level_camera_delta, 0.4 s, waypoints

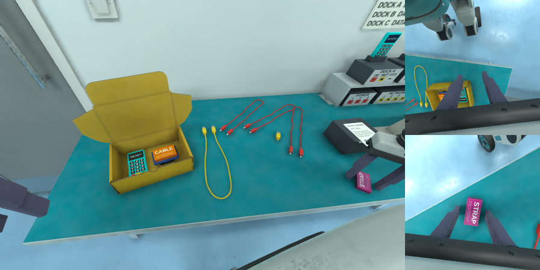R 507 471 260, 0 100 0, -86 0 51, 66. L -269 253 83, 11 99 10, -93 14 -34, 50. Base. Head -20 46. Camera 485, 0 72 69, 100 0 0

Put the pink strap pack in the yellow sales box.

R500500500500500500455 L500500500 B500500500
